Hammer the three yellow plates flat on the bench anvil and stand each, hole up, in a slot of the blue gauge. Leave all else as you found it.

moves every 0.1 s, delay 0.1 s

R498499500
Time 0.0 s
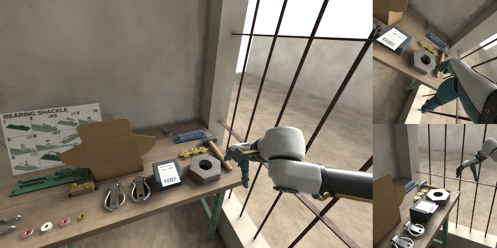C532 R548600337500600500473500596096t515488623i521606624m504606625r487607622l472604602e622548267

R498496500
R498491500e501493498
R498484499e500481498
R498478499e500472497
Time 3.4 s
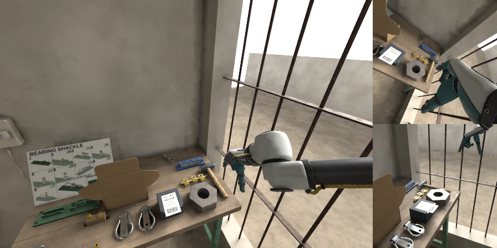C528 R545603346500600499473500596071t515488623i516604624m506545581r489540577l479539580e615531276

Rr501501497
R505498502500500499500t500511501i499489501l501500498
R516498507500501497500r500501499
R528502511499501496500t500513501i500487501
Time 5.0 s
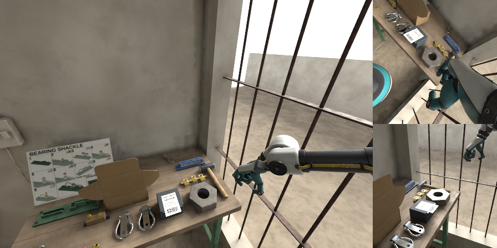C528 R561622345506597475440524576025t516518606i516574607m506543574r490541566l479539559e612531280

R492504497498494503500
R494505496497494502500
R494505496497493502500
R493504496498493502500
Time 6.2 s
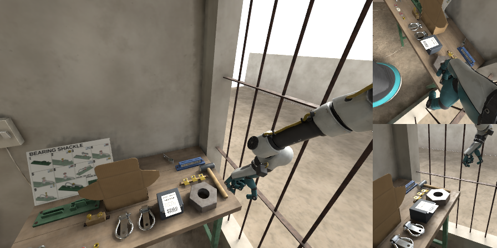C528 R554626342503595470423521560026t516518606i516575608m506543574r490541566l479539559e587513297

hold
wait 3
R498497498
hold
R498497498
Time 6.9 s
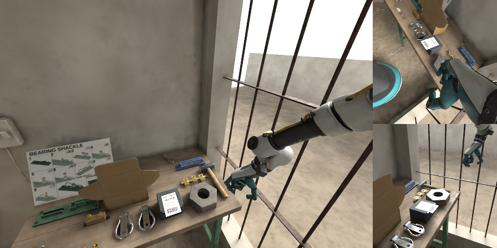C528 R554626341503595470423521560026t516518606i516575608m506543574r490541566l479539559e587513296

hold
hold
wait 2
R500498499
R501498498500498501500
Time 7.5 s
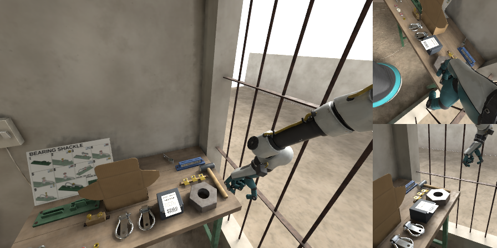C528 R554626341503595470423521560026t516518606i516575608m506543574r490541566l479539559e588513296

R502497497500497501500
R504497496501496502500
R505496495501495502500
R507496494501494503500
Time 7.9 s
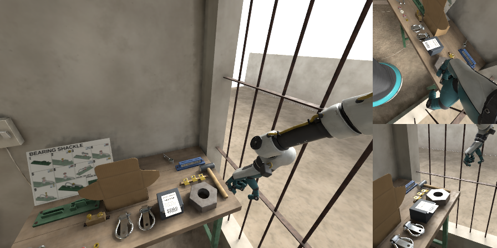C528 R556625340502596471419519555026t516518606i516575608m506543574r490541566l479539559e592515293

R508496494501493503500
R508497494502491503500
R509498493502490503500
R509498492503489504500
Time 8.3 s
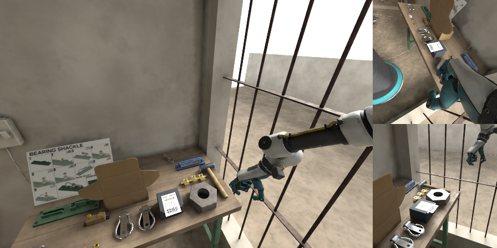C528 R559625339501596473413514547026t516518606i516575608m506543574r490541566l479539559e598518290

R510499491503489504500
R510501491504488504500
R510503491504486504500
R508504491505486505500e521535483
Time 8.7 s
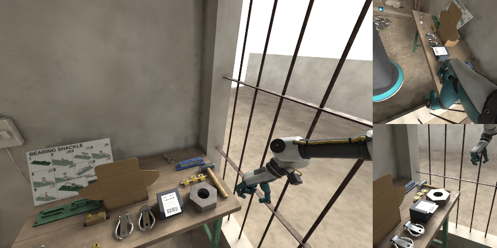C528 R563625336499598478406507533026t516518606i516575608m506543574r490541566l479539559e610528283

R507505492505485505500e524540480
R505508492506485504500e521545481
R504510493507485503500e515546484
R502511494507484504500
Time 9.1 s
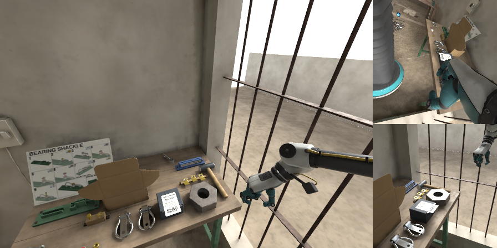C528 R566629333496599487400498509026t516518606i516575608m506543574r490541566l479539559e619548274

R500512496508484504500
R497514497508485503500
R494514498508485502500
R491514500508485503500
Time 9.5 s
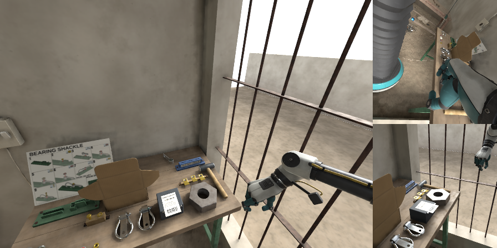C528 R566635332493600496401493489026t516518606i516575608m506543574r490541566l479539559e621564270

R488514502509485503500
R486513504509486502500
R484512505509486501500
R483511505508487501500
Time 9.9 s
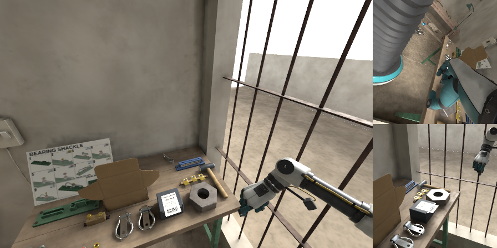C528 R561641334489599508406492465026t516518606i516575608m506543574r490540566l479539559e616589268

R481510506508488501500
R480508507508488501500
R480506507507489501500
R480504506506490501500
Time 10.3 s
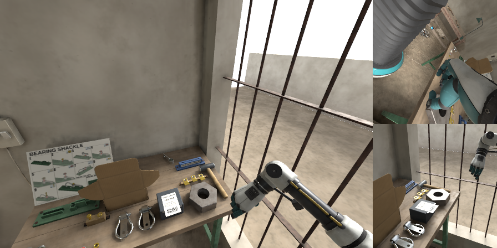C528 R554645337485598516413495451026t516518606i516575608m506543574r490541566l479539559e608602270

R480503506506491501500
R480502506506491500500
R481501505505492500500
R483500504504493500500
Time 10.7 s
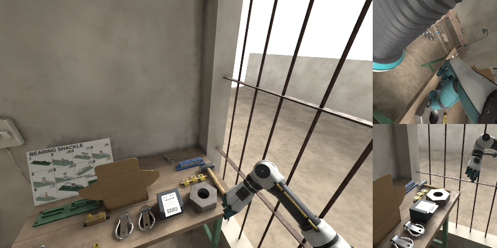C528 R545647340481596522421499438026t516518606i516575608m506543574r490541566l479539559e595615274

R485499504504495500500
R487498503503496500500
R489498502503496500500
R491498502502497500500
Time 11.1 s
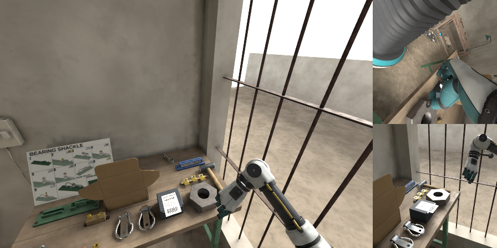C528 R541647341480595525425501434026t516518606i516575608m506543574r490541566l479539559e589618275

R494498501501498500500
hold
hold
hold
B502499501
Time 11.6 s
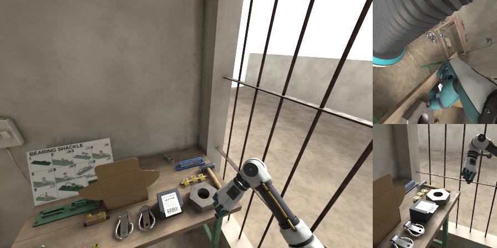C528 R539647342479594526427502432026t516518606i516575608m506543574r490540566l479539559e586620276

B508496505
B516492510
B524487515
B531483520
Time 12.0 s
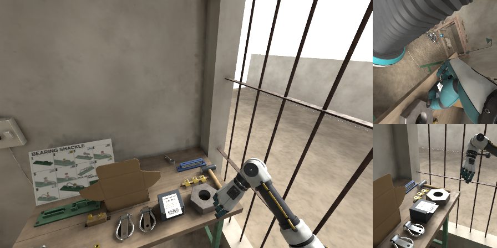C528 R539646343479594526427503432026t516518606i516575608m506543574r490541566l479539559e586620279

B538480524
B542479527
B546477529
B547476530
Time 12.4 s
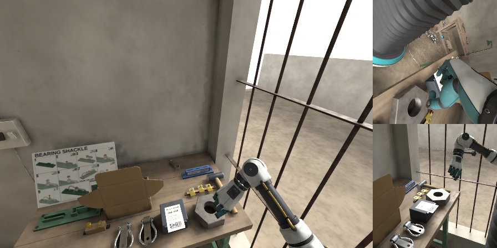C528 R539647343479594526427502432026t516518606i516575608m506543574r490540566l479539559e585620277

B547476531
B546477530
B543478527
B539480524
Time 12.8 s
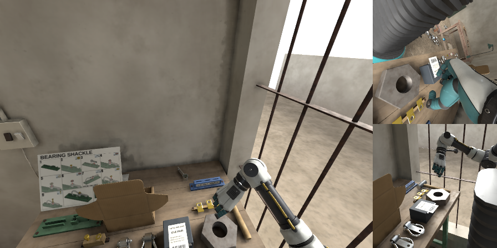C528 R539647342479594526427502432026t516518606i516575608m506543574r490541566l479539559e585620279

B532483521
B525487517
B518491512
B510495506
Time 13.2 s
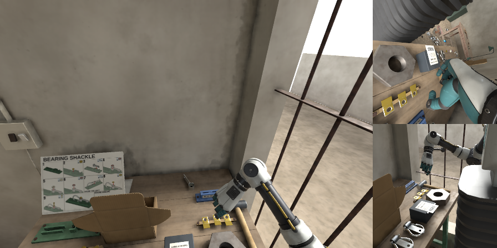C528 R538647341479594525427502432026t516518606i516575608m506543574r490540566l479539559e586620276

hold
hold
hold
hold
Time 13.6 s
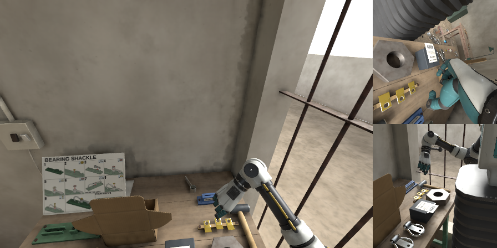C528 R539646341479594526427502432026t516518606i516575608m506543574r490541566l479539559e586620276

hold
R499512507497507499500
R499526513493514497500
R499541521489522496500
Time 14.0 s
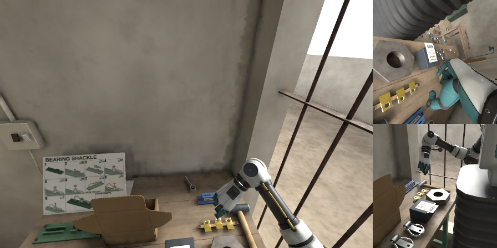C528 R539650344481595524423501437026t516518606i516575608m506543574r490541566l479539559e582622277

R499549526487527495500
R499555528486530494500
R500554528486529494500
R500544523489524495500
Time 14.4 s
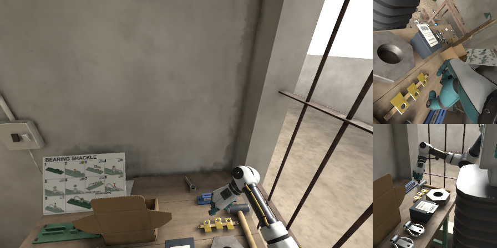C528 R540671354494599509405497470026t516518606i516575608m506543574r490541566l479539559e567626283

R500531516493518496500
R500517508497510497500
R500505502
hold
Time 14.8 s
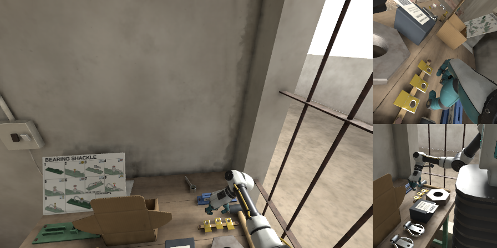C528 R540683359500600499400500491026t516518606i516575608m506543574r490541566l479539559e562624287

hold
hold
R502506492
R503514485
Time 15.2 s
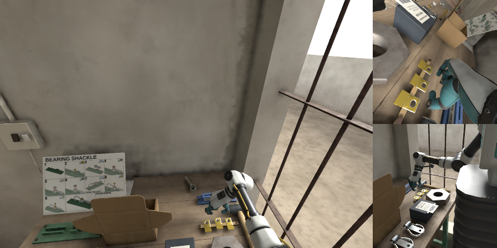C528 R540683359500600500400500491026t516518606i516575608m506543574r490541566l479539559e562625286

R504517482
R503515486
R501514491
R500512496
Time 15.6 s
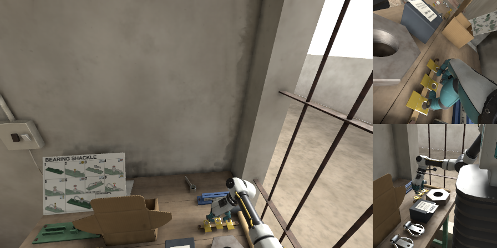C528 R542691354500600500400500491026t516518606i516575608m506543574r490541566l479539559e564627282

R499507498
hold
Rt501500500
hold
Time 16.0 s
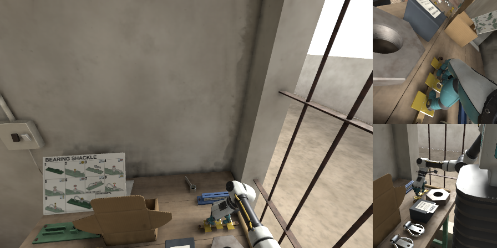C528 R542693353500600500400500491026t516518606i516575607m506543574r490541566l479539559e563627282

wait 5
Ri500501501
hold
Rt500505500i500495500
hold
R500499499t500504500
Ri500495500
Rt500501500
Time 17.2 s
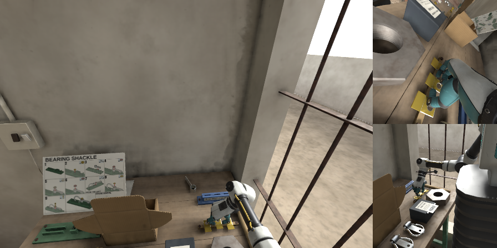C528 R542693353500600500400500491019t516523606i517571607m506543574r490541566l479539559e563627282

Rt500496500i501496500
Ri501496500
Ri501496500
Ri500496500
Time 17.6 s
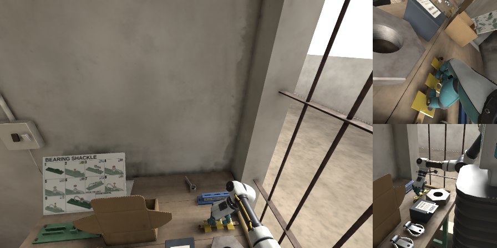C528 R542693353500600500400500491019t517521606i518566607m506543574r490541566l479539559e563627282

Ri500496500
Ri500496500
Ri501496500
Ri501496500
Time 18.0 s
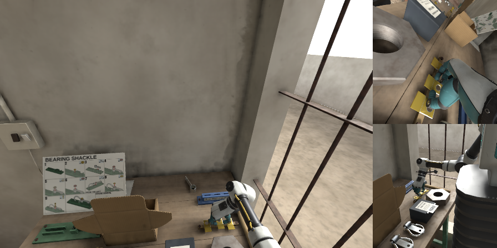C528 R542693353500600500400500491018t517519606i518561607m506543574r490541566l479539559e563627282

Rt500502500i500499500
Rt500505499i500498498m500500497r500500497l500500498
Rl501500497
R499500499i500496498m500500497r500500497
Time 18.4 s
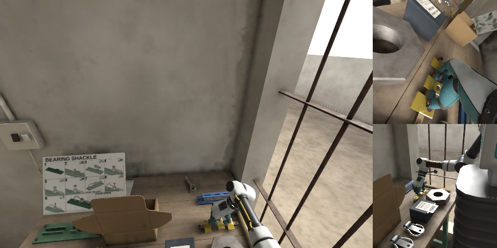C528 R542693353500600500400500491018t517520607i518561608m506543573r490541566l479539559e563627282

Rm500500497r500500497l501501497
Ri501494498m500500497r500500497
hold
R499499499m500500497r500500497l500500498
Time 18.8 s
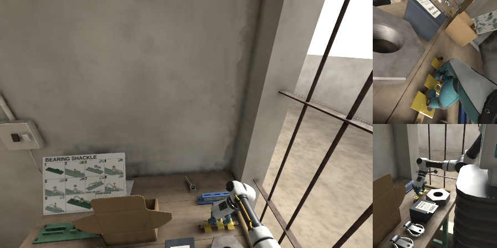C528 R542693353500600500400500491017t517521607i518563608m506543569r490540561l479540555e563627282

hold
hold
R499496499m500501498r500501499l500501499
R499494499
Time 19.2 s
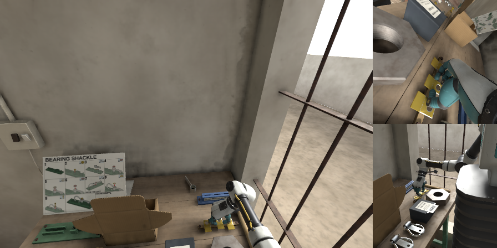C528 R542693353500600500400500491017t517521607i518563608m506544566r490540559l479540553e563627282

R499490499
R499487498r499501499
R499478496
R499471492
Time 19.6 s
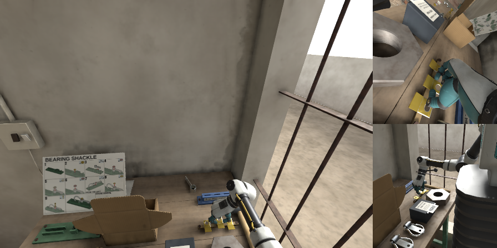C528 R542689352500600500400500491017t517521607i518563608m506545565r490541558l479541553e564628281

R497468482
R495470469
R492481457
R490493450
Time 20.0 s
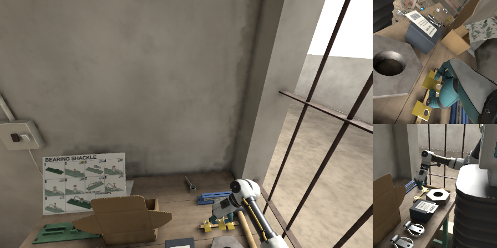C528 R541677344500600501400501491017t517521607i518563608m506545565r490542558l478541552e572629273

R488500447
R487500449
R488501451
R489502455
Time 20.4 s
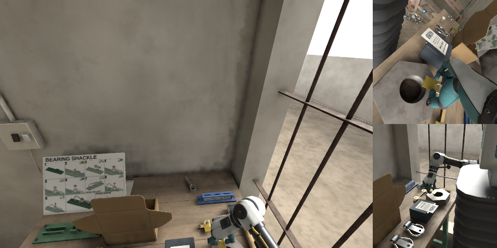C528 R536677323500600501400500491017t517521607i518563608m506545565r490542558l478541552e579632255

R492505465
R494508478
R496506489
hold
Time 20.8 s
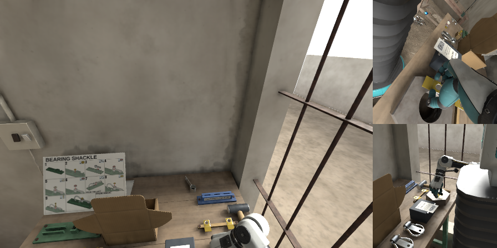C528 R533680311500600500400500491017t517521607i518563608m506545565r490542558l478541552e580632241

hold
hold
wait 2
R499500501
hold
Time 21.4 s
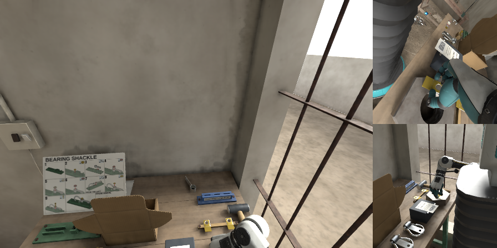C528 R533680310500600500400500491017t517521607i518563608m506545565r490542558l478541552e580632240

hold
hold
R496503501500501500500
R494506502500502500500
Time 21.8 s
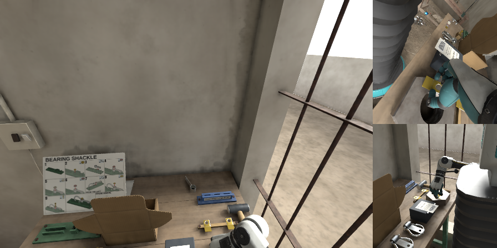C528 R533681310500600500400500491017t517521607i518563608m506545565r490542558l478541552e580633240

R495507502
R497506501t499502499i501495498
Rt499500500i500498500
R499501500t500499500i500501500
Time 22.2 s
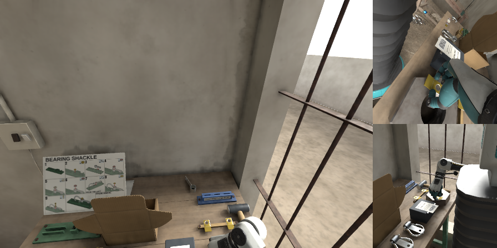C528 R532684311500600500400500492017t517521607i518563608m506545565r490542558l478541552e576634240

Rt500496500i500503500
Rt498495500i499506500
Rt499496500i498513500m500499504r500500502l500499502
Ri498513499m500500506l501498503
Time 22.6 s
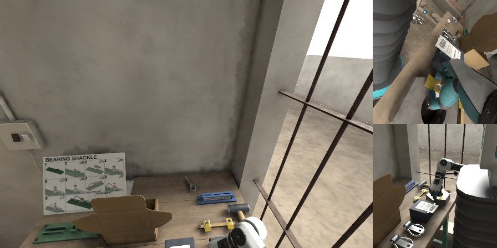C528 R532684311500600500400500492023t516517607i518566608m506544565r490542558l478541553e576634240

Ri498512499m500500506r500499506l501498505
Ri500504500m500500506
Ri500498501r500499505l500500503
Rt501500500i501496501r500500502
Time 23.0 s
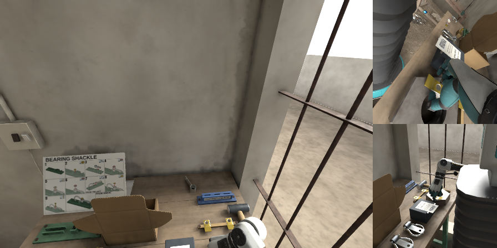C528 R532684311500600500400500492030t515516607i516578607m506544572r490541563l479539558e576634240

Ri500496500r500500502l500500502
hold
Rt501502500
R499493502t500504499i500497499m500500499r500500499l501500499
R498480504t501505499i501496499m500500497r500500497l501500497
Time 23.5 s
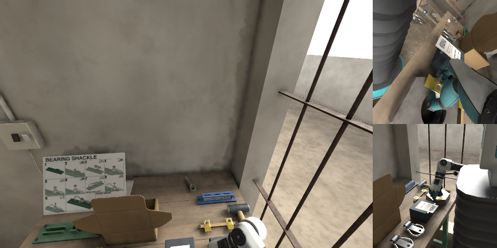C528 R532684311500600500400500492027t516516607i516574608m506544574r490541566l478539560e576634240

R496478518500496500500t500503499r500500498l501500498
R494489539500491500500t501500500i500501500m500500499
R492501556499487500500t500498501i499505501m500500502r500500502l500500502
R490506564499485500500t500497501i499506501m500500503
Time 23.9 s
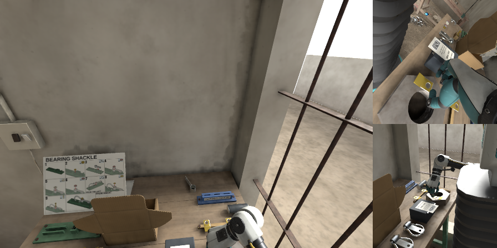C528 R531678319500600500401500487021t516521606i517570607m506544571r490540564l479539557e574635250

R491507562500486500500r500500502
R492506555500487499500
R493505547501489499500
R494504538501491500500
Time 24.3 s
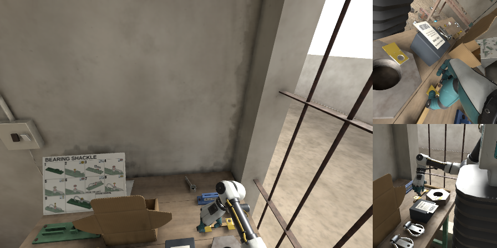C528 R528682345500600499406499465027t517518607i516576608m506544574r490540566l479539559e553629282

R496503528501493500500
R498501515501496499500
hold
hold
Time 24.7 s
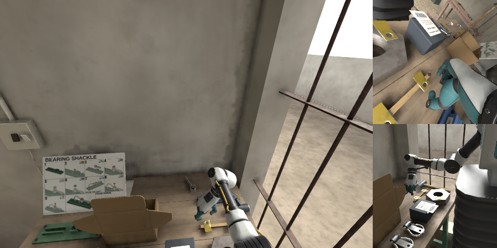C528 R526683356500600499410499457027t517518607i516576608m506544574r490540566l479539559e548623292

R499498498500500500500
hold
R500500498
R502507491500499500500
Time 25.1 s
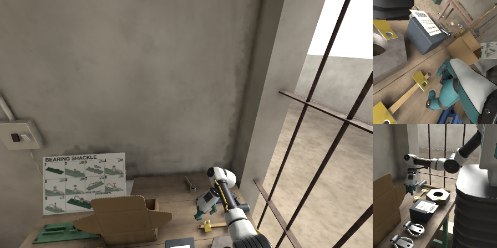C528 R526683356500600499410500457027t517518607i516576608m506544574r490540566l479539559e548623293

R503514485500498500500
R503517484
R502515487501499500500
R501514492500499500500
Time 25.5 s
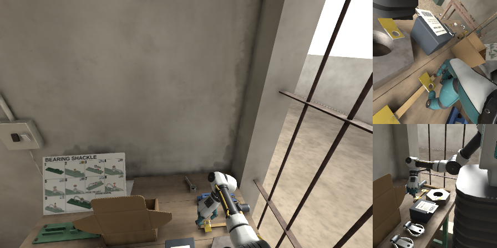C528 R527688352500600499411499455027t517518607i516576608m506544574r490540566l479539559e549625289

R500512496
hold
hold
Rt499500500
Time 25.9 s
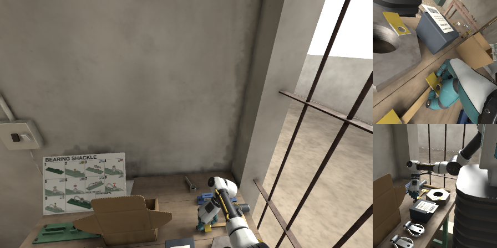C528 R528693350500600499411499455027t517518607i516576608m506544574r490540566l479539559e548626289

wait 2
R499499499
Rt500499500
hold
R499500499
hold
R500499499i500499500
Rt500504500i500495500
hold
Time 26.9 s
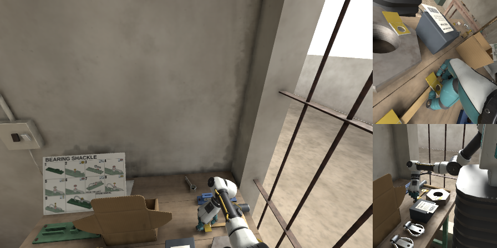C528 R528693350500600499411499455027t516518606i516576608m506544574r490540566l479539559e548626289

Rt501504500i501495500
Rt501503500i501495500
Ri501495500
Rt500497500i501495500
